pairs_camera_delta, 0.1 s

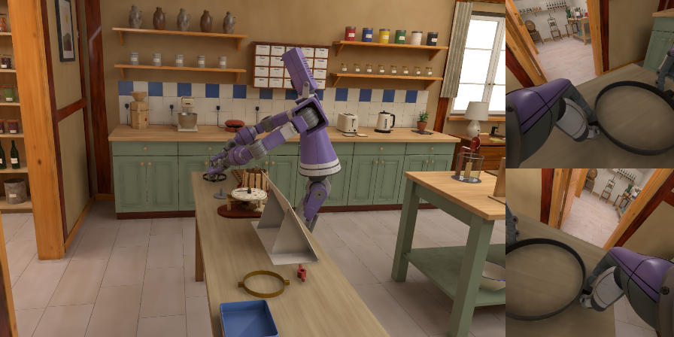R -256 24 2658, -4 99 12, -100 -4 -4, 13, tips 16 27 124, 15 67 126, 6 43 74, -10 40 66. L -250 73 2485, -5 77 64, 100 3 4, 12, tips 15 -28 125, 15 -67 126, 6 -43 74, -10 -40 66. Base. Camera 779, 5 -96 -27

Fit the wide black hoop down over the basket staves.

R: position x=+0 y=+0 z=+0 grip=-5 thumb thumb_x=-1 thumb_y=+4 thumb_z=+0 index index_x=+0 index_y=-6 index_z=+0 middle middle_x=+0 middle_y=+0 middle_z=+0 ring ring_x=+0 ring_y=+0 ring_z=+0 | L: position x=+0 y=+0 z=+0 grip=-7 thumb thumb_x=+0 thumb_y=-6 thumb_z=+0 index index_x=+0 index_y=+6 index_z=+0 middle middle_x=+0 middle_y=+0 middle_z=+0 ring ring_x=+0 ring_y=+0 ring_z=+0 | base forward=+0 left=+0 turn_left=+0.0
